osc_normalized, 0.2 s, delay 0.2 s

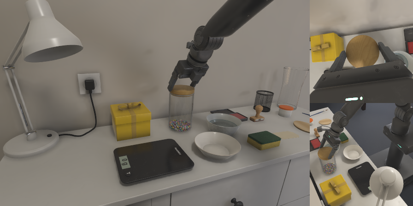R 746 83 185, 57 7 -82, 12 -99 0, 98. Camera 96 428 372, 89 -32 -33, -33 -94 1

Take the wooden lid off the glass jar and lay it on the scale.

[0.002, -0.001, 0.028, 0.000, 0.000, 0.000, -0.60]
